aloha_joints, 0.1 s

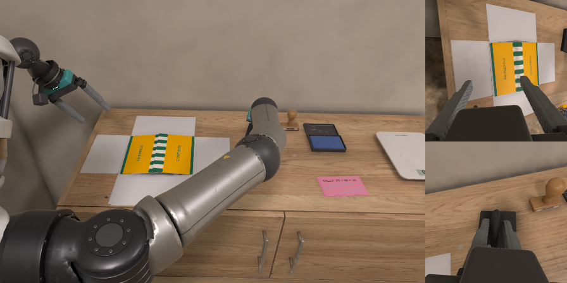R joints 93 51 -115 48 104 -29 15, 642 -460 850, 70 -9 -70, -26 -96 -13, 22. L joints 110 32 -105 82 116 -59 50, 524 27 962, 23 -44 -87, 2 -89 46, 80. Torso joints 136. Camera -225 -306 1484, 77 0 -64, 1 -100 2
[1.914, 0.552, -1.832, 1.427, 2.017, -1.034, 0.869, 0.99, 1.618, 0.886, -2.008, 0.843, 1.813, -0.507, 0.262, 0.28, 0.136]

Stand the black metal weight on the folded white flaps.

[1.914, 0.551, -1.832, 1.427, 2.017, -1.034, 0.870, 0.99, 1.618, 0.887, -2.009, 0.844, 1.812, -0.505, 0.263, 0.00, 0.136]
